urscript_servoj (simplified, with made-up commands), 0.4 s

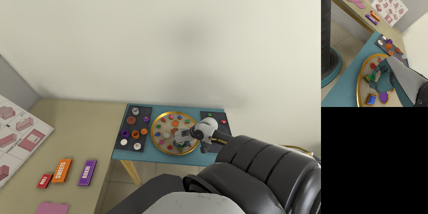R joints -33 48 113 66 -43 -44, 261 -331 813, 1 0 -100, 67 74 0, 9, tips 15 30 124, 16 64 125, 7 45 62, -10 42 56, -22 42 51. Torso joints 449. Base. Head -36 50. Camera 52 -50 1547, 52 -37 -77, -58 -81 0
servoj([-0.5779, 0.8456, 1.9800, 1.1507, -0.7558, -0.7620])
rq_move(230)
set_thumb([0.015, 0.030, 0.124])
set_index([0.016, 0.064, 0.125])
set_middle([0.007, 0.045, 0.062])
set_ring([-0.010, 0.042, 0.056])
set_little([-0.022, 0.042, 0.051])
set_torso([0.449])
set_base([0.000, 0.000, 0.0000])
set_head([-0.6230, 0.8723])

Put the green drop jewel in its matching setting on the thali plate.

servoj([-0.5478, 0.8188, 1.9427, 1.1808, -0.7894, -0.8229])
rq_move(255)
set_thumb([0.017, 0.043, 0.120])
set_index([0.018, 0.051, 0.121])
set_middle([0.007, 0.045, 0.063])
set_little([-0.021, 0.042, 0.051])
